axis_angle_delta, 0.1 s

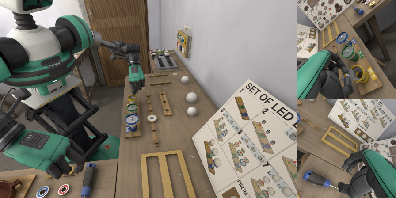R 506 -276 955, 1 0 -100, 89 45 1, 32, tips 15 23 124, 24 71 125, 6 70 125, -10 40 66, -22 39 59. L 425 163 890, 1 -2 -100, -57 82 -2, 2, tips 18 -34 106, 19 -57 108, 6 -45 62, -11 -43 56, -22 -42 51. Base. Camera 797 -351 1297, -40 71 -58, 89 46 -6

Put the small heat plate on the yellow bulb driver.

right position: 0.0 0.0 0.0; gripper: 3.2; thumb: 0.0 0.0 0.0; index: 0.0 0.0 -0.1; middle: 0.0 0.0 0.0; little: 0.0 0.0 0.0
left position: -0.8 -1.3 -0.6; rotation: -0.08 0.15 -0.98 1.7; gripper: 0.0; thumb: 0.0 -0.5 -0.2; index: 0.1 0.5 -0.3; middle: 0.0 0.1 0.1; ring: 0.0 0.1 0.0; little: 0.0 0.0 0.0
